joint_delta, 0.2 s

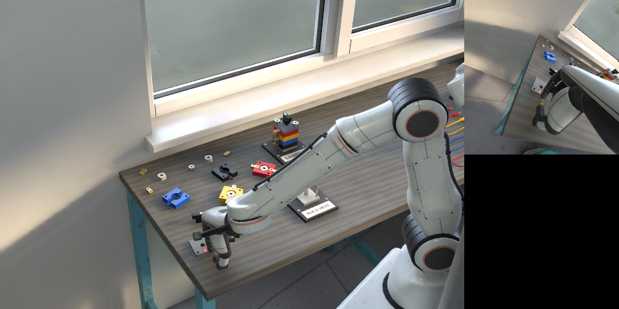R joints -42 10 125 -69 48 101, 509 247 16, 4 6 -100, 88 -47 1, 10, tips 25 44 155, 25 86 157, 9 64 89, -14 61 79, -31 60 72. Torso joints 348. Base. Camera -245 1021 1128, 54 -60 -59, -74 -67 0

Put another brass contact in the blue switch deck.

R554479492528409359490t501510496i502492496m500500500r499501499l501500500 B500500500
